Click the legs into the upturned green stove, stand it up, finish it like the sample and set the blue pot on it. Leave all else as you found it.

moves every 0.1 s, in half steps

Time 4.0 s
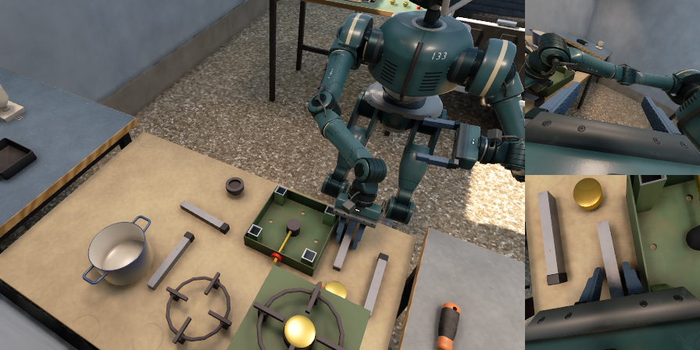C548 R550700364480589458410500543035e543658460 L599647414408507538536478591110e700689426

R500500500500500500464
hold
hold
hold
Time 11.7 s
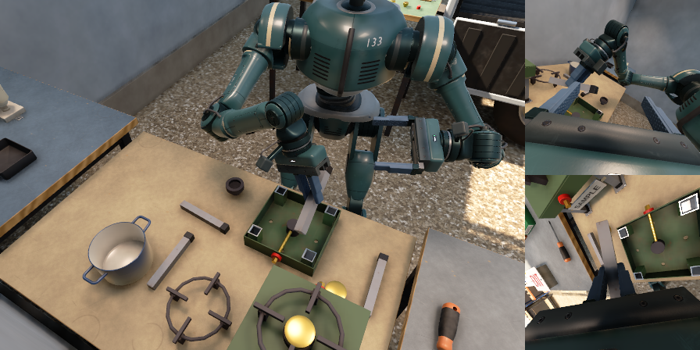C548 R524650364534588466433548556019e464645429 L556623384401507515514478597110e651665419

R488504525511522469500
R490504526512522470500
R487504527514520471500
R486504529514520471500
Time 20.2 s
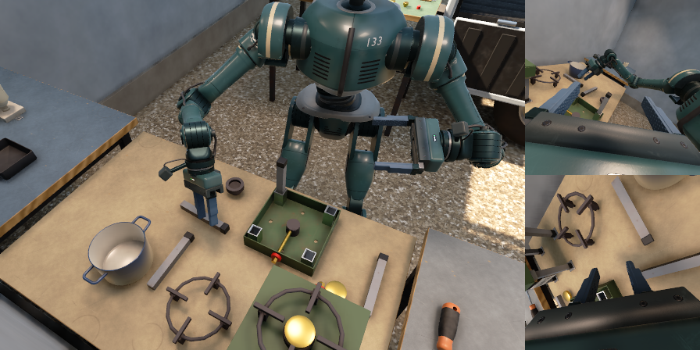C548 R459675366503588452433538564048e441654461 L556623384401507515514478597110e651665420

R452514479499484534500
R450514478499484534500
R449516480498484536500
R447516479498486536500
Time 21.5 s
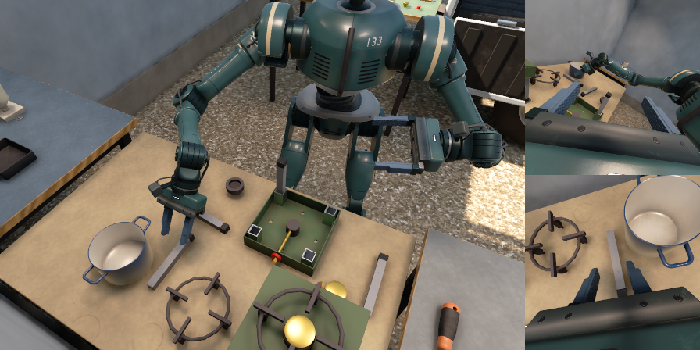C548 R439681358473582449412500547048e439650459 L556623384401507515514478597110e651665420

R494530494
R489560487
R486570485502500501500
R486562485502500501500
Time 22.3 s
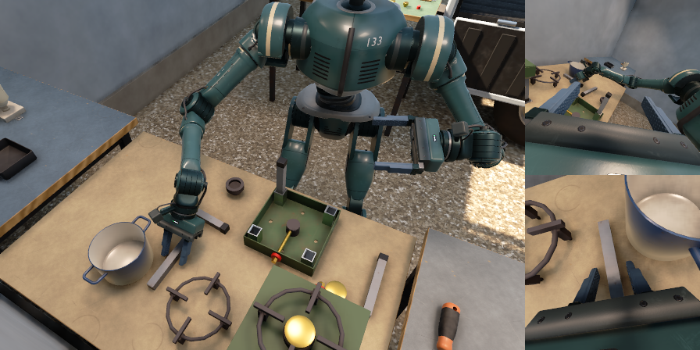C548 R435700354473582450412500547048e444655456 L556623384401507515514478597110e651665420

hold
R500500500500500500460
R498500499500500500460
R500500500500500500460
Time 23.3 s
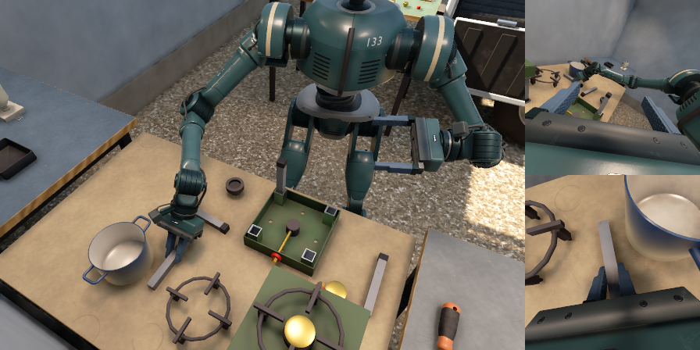C548 R435700354473582450412499547019e444655456 L556623384401507515514478597110e651665420

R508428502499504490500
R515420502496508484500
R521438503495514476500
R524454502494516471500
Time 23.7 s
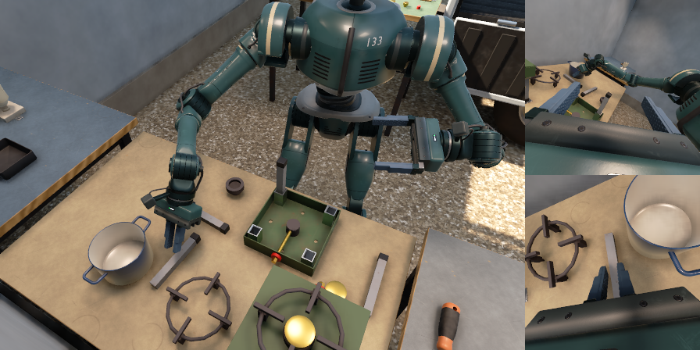C548 R438685354480584449415511552013e442651456 L556623384401507515514478597110e651665420

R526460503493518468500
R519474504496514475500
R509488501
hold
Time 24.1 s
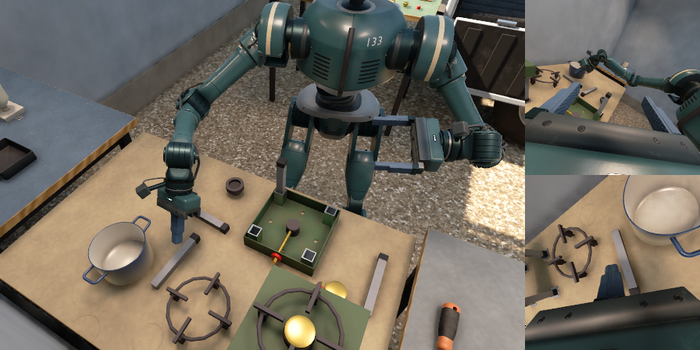C548 R442679355489585448423526559000e442651456 L556623384401507515514478597110e651665420

hold
R500504504501496510540
R500508512504494521540
R498510515506492526540
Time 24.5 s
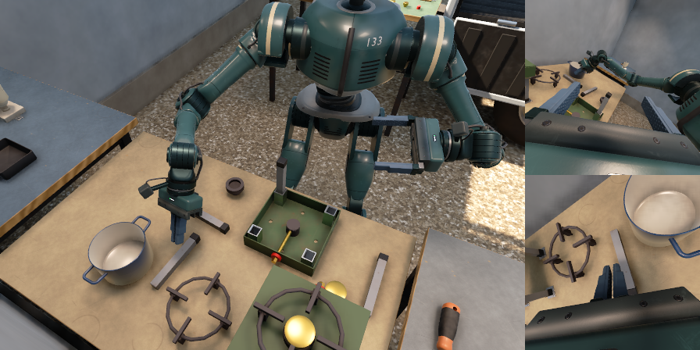C548 R442680356484584449421520557009e441651457 L556623384401507515514478597110e651665420

R499510513506492526539
R499512513506492526500
R500512512505492524500
R500506507504494514500
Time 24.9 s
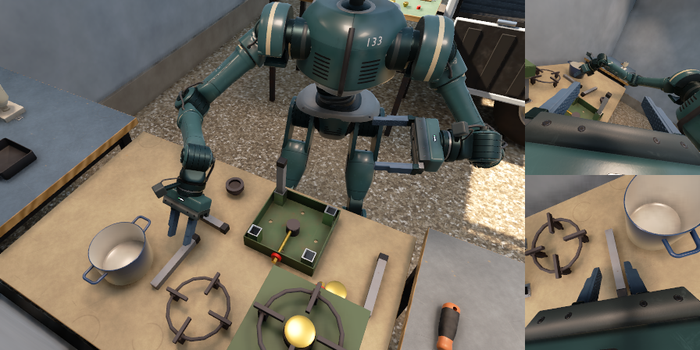C548 R441682358472582451415502553045e441651458 L556623384401507515514478597110e651665420

R499502502501498505500
hold
hold
R496526491501500498500
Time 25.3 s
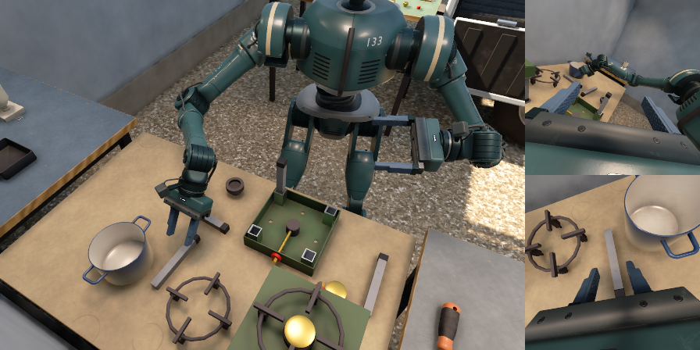C548 R441683359470582451415500552048e441651458 L556623384401507515514478597110e651665420

R491554483
R489566482503500499500
R489556482
R493546484
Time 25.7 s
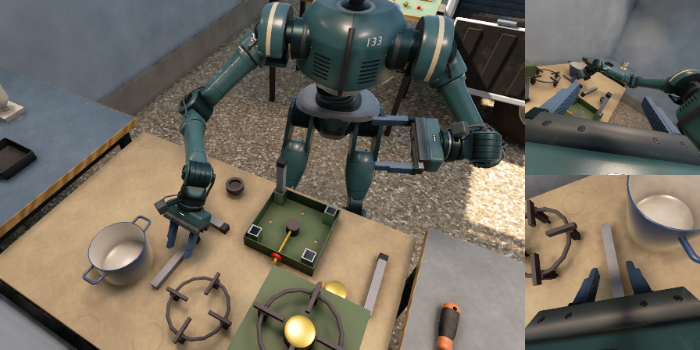C548 R439694355471583452414500552048e444654456 L556623384401507515514478597110e651665420

R491538488
R494522494
R498508499
hold
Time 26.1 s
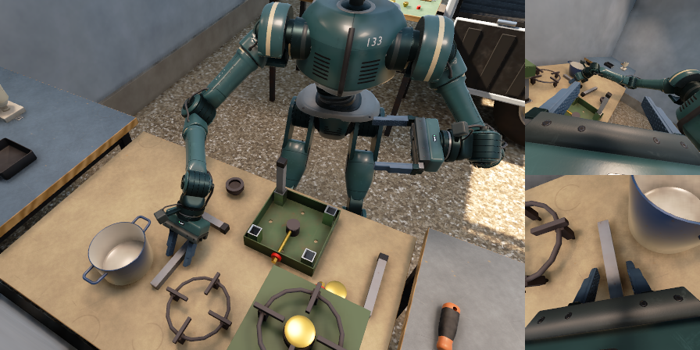C548 R438699354471583452415500552048e445655455 L556623384401507515514478597110e651665420

R500500500500500500460
R500500500500500500460
R500500500500500500460
R500500500500500500461
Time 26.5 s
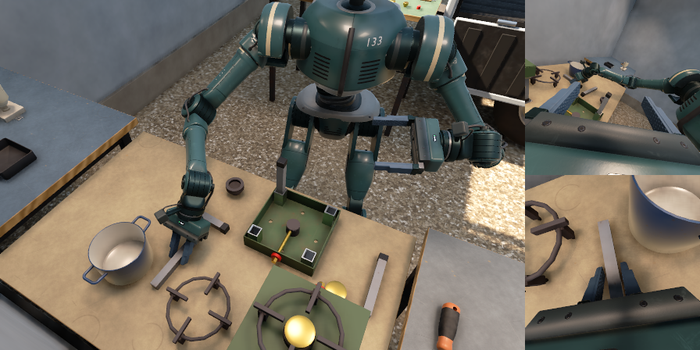C548 R438700354471583452415500552025e445655455 L556623384401507515514478597110e651665420

R500500500
hold
hold
hold
R503462499500502496500
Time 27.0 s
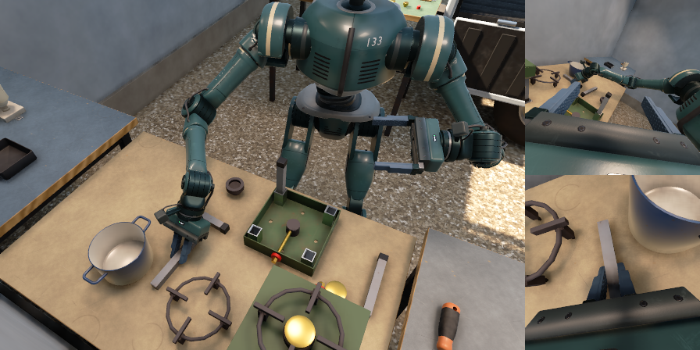C548 R438699354471583452415500552019e445655455 L556623384401507515514478597110e651665420

R507428500499506490500
R512420502496510484500
R519438504494512478500
R521452503493514473500
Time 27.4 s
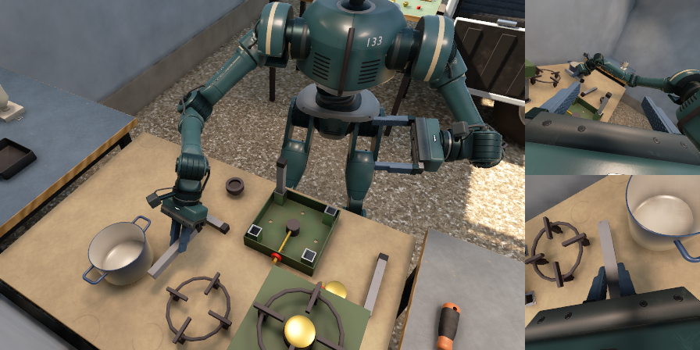C548 R441684354478585451420513558019e443652454 L556623384401507515514478597110e651665420

R524456502493516468500
R526460503492518466500
R526462503494518467500
R528464504497518466500
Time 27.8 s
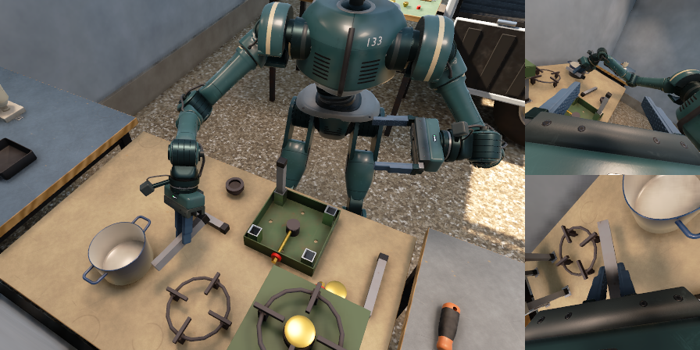C548 R447676355492586449433533567019e443651454 L556623384401507515514478597110e651665420

R529462503498518467500
R529464503501518466500
R530466503503518467500
R533468503505518466500
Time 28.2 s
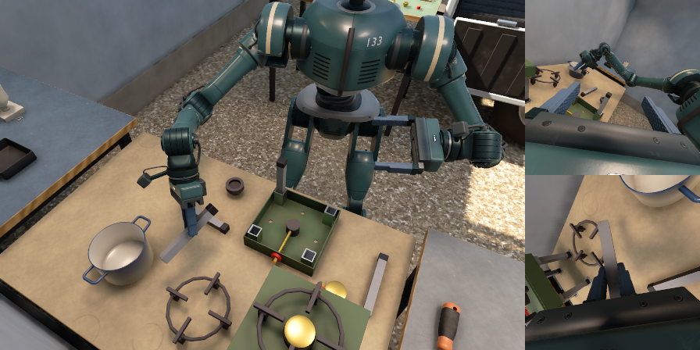C548 R453669355507586450453547575019e444651452 L556623384401507515514478597110e651665420

R538470501505518466500
R541474501505518466500
R544476500504518468500
R549478498505516466500
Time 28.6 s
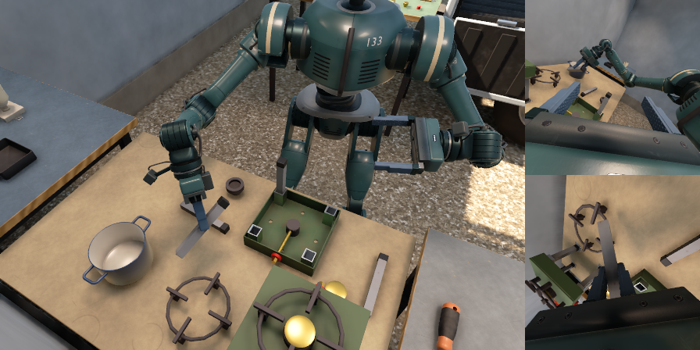C548 R462663355521585452476552582019e447652449 L556623384401507515514478597110e651665420

R552482498505516466500
R557486498508516466500
R559488497507518467500
R563490495507518467500e532522484
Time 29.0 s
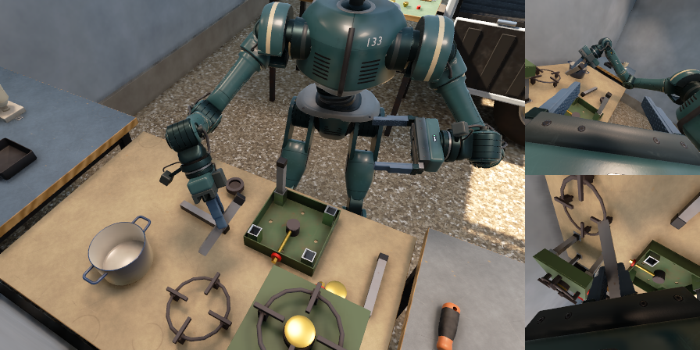C548 R474660355535581452499551586019e451654446 L556623384401507515514478597110e651665420

R568494493510516467500
R573498493510516467500
R576500493510516467500
R578502492513514466500
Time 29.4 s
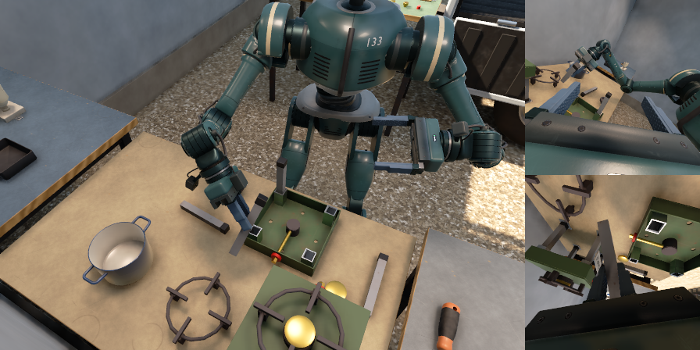C548 R490660353549574454521542588019e459659443 L556623384401507515514478597110e651665419

R579504490516514468500
R579504490518514469500
R580502493518512469500
R580502493518510469500e552518486
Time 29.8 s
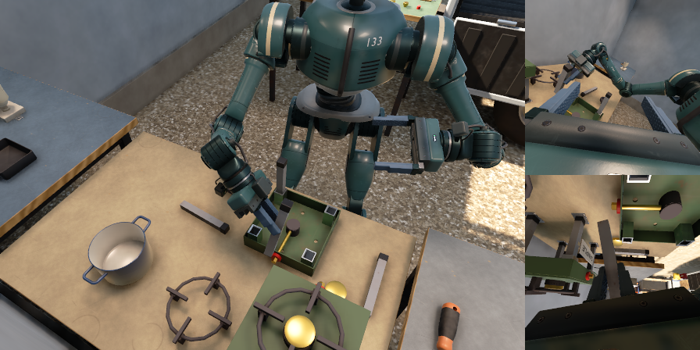C548 R507661351561567458537523590019e468662439 L556623384401507515514478597110e651665419

R581502491519510467500
R579504490521512468500
R573504493520510472500
R546502496513506482500
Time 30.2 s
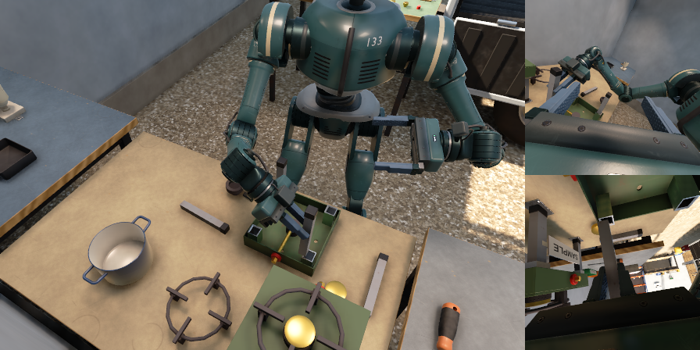C548 R521661350570560461546503589019e478665437 L556623384401507515514478597110e651665420

R517500498
hold
hold
R503506499
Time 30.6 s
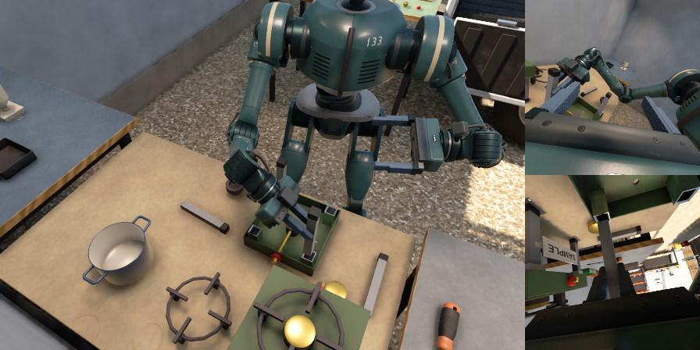C548 R524662350572558462547500588019e480666436 L556623384401507515514478597110e651665420

R504512498
R504518498
R501522498
R500528500
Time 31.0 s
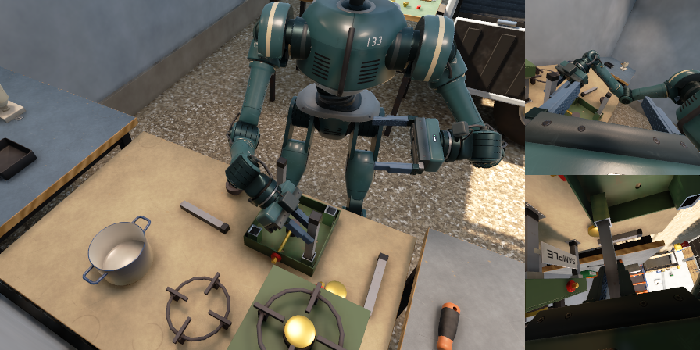C548 R524666349572558462547500588019e480667437 L556623384401507515514478597110e651665420

R498534499
R498542499
R500546500
R500544500499500502500
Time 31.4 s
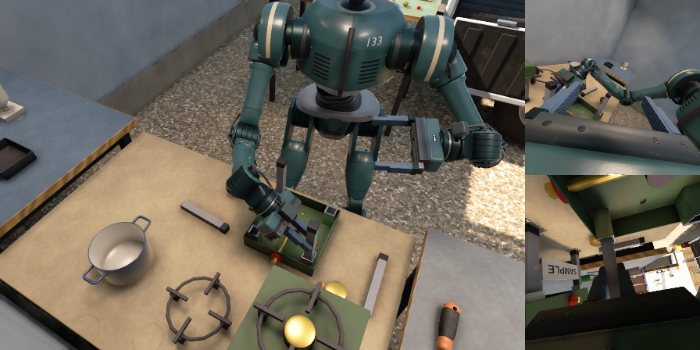C548 R524675349572558462547500588019e481669440 L556623384401507515514478597110e651665420

R500538500
R498532499
R498542499
R497542501
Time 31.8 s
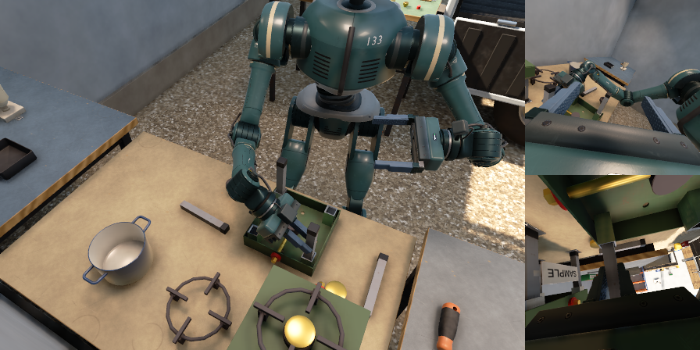C548 R524676349573555461547501588020e481670441 L556623385401507515514479597110e651665420

hold
R497542501
hold
R497538501
R497518501e506502497
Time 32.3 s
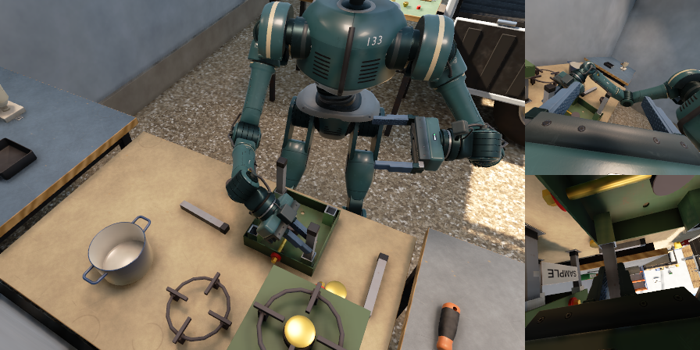C548 R524676349574555461547501588019e481671442 L556623385401507515514478597110e651665420

R497496501
R499492502
hold
hold
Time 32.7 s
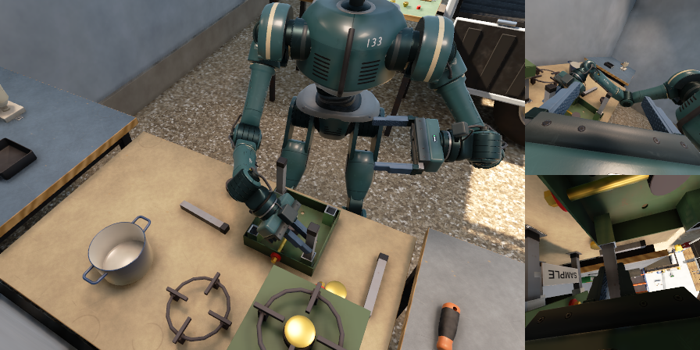C548 R524676349572558462547500588019e482671441 L556623384401507515514478597110e651665419

hold
R500496500
R498502499500500500529
hold
R499506502501500503500
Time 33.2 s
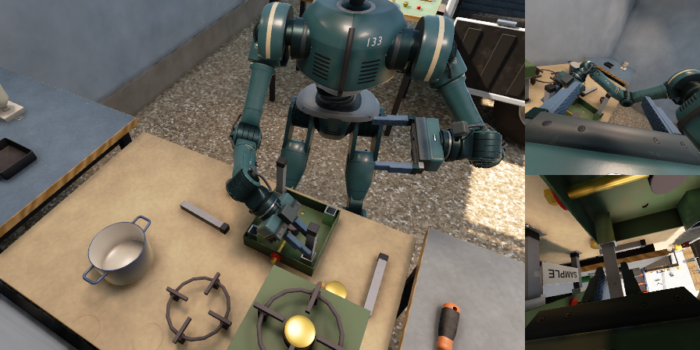C548 R524676349572558462547500588034e482671441 L556623384401507515514478597110e651665419

hold
hold
hold
R496498502 L499504497501498498460
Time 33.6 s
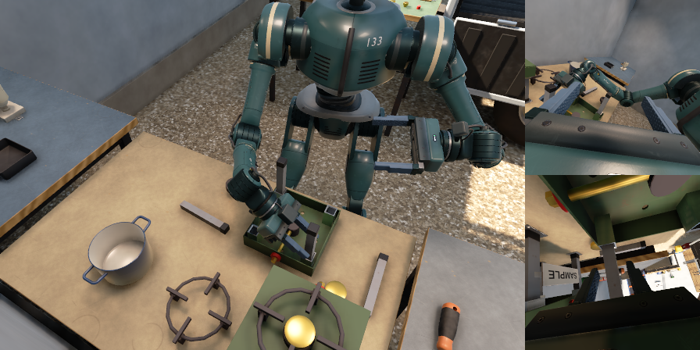C548 R524677349571559462547500588048e481671441 L556623384401507515514478597110e651665419

R478488510 L502522485505494487460
R459478523 L503542470508488474460
R449472528 L504552461509484468460
R452472528 L504554461509482468460
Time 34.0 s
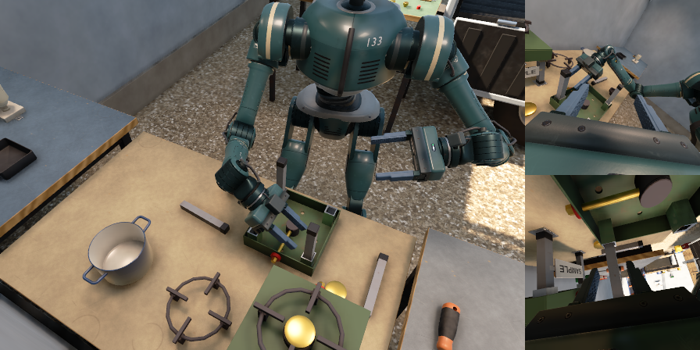C548 R516672354571559461547501588048e477671443 L556631378403523507500472596077e655661418

R468482516 L506554462509480468467
L507552460509480468500
L508552461511478469500
L508552461511478469500
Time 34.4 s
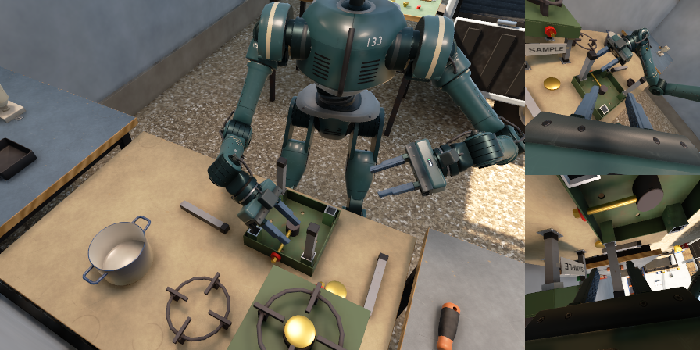C548 R513670355571559462547500588048e474670444 L558643370410544495479467592049e657655415

L508552461508478470500
L508552461507476472500
L508552461507476472500
L510550462507476472500
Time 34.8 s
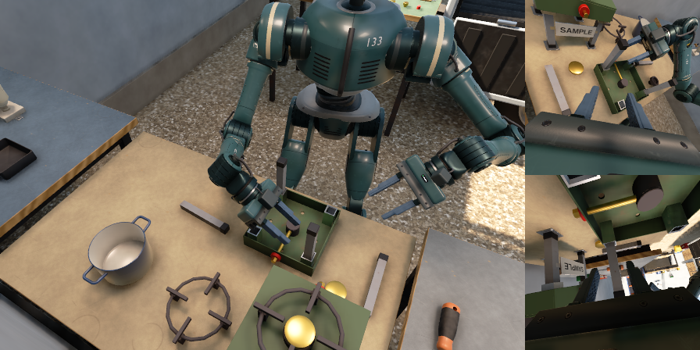C548 R513670355571559462547500588048e474670444 L559653361423562484457468585049e656652411

L510550462505476471500
L510550462504474472500
L508550461504474472500
L510550462504474472500
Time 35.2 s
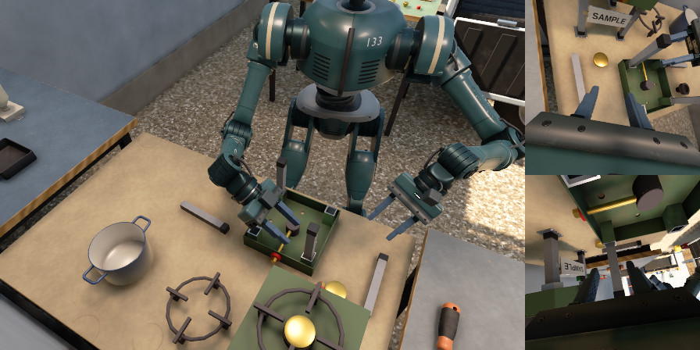C548 R513670355571559462547500588048e474670444 L561664353441577474437476574049e652651407

L510548462503472474500
L512548463502472473500
L511548465501472475500
L512548463501472475500
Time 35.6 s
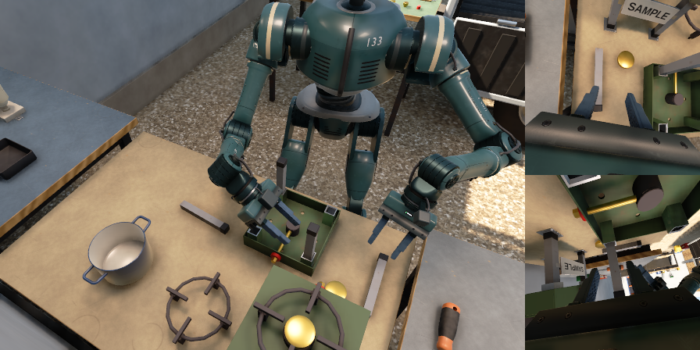C548 R513670355571559462547500588048e474670444 L564674345463586465419488558049e646651403

L512548463501472475500
L511542465500472477500
L507526479499482486500
L502508492499494495500
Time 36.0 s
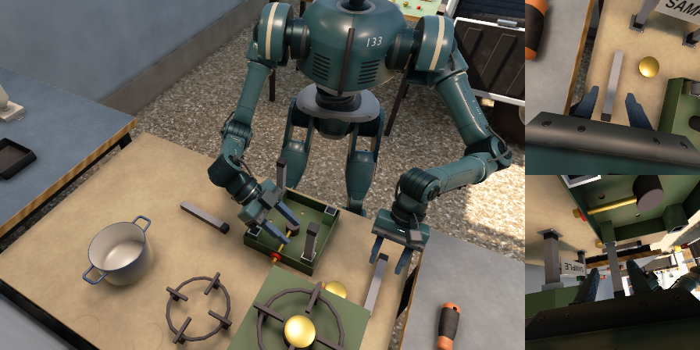C548 R513670355571559462547500588048e474670444 L565681339480590461411500545049e638651399

hold
hold
L492528491
L485552482499500502500
